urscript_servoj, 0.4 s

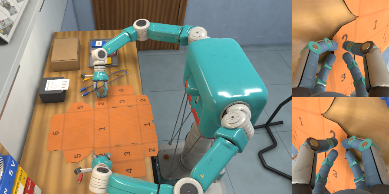R joints 77 48 -74 71 -52 56 -24, 579 -122 23, 4 70 -71, -68 -51 -54, 22, tips 0 -15 123, 13 0 122, 0 20 125, -15 0 123. L joints 62 56 -51 68 -61 73 -30, 572 251 26, 5 -70 -71, 69 -49 54, 23, tips 0 15 123, 15 0 123, 0 -21 126, -15 0 123. Torso joints 375. Base. Camera 474 725 958, -10 -65 -75, -99 12 3
servoj([1.3426, 0.8381, -1.2922, 1.2370, -0.9129, 0.9782, -0.4129]) # right
rq_move(210) # right
set_thumb([0.000, -0.015, 0.123]) # right
set_index([0.013, 0.000, 0.122]) # right
set_middle([0.000, 0.020, 0.125]) # right
set_ring([-0.015, 0.000, 0.123]) # right
servoj([1.0783, 0.9767, -0.8881, 1.1930, -1.0662, 1.2709, -0.5291]) # left
rq_move(209) # left
set_thumb([0.000, 0.015, 0.123]) # left
set_index([0.015, 0.000, 0.123]) # left
set_middle([0.000, -0.021, 0.126]) # left
set_ring([-0.015, 0.000, 0.123]) # left
set_torso([0.375])
set_base([0.000, 0.000, 0.0000])

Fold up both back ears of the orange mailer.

servoj([1.4628, 0.7994, -1.3282, 1.2571, -0.9557, 0.9861, -0.2643]) # right
rq_move(225) # right
set_index([0.015, 0.000, 0.123]) # right
set_middle([0.000, 0.012, 0.124]) # right
servoj([1.1835, 0.9667, -0.9234, 1.2612, -1.1170, 1.2748, -0.3737]) # left
rq_move(229) # left
set_thumb([0.000, 0.014, 0.124]) # left
set_middle([0.000, -0.011, 0.122]) # left
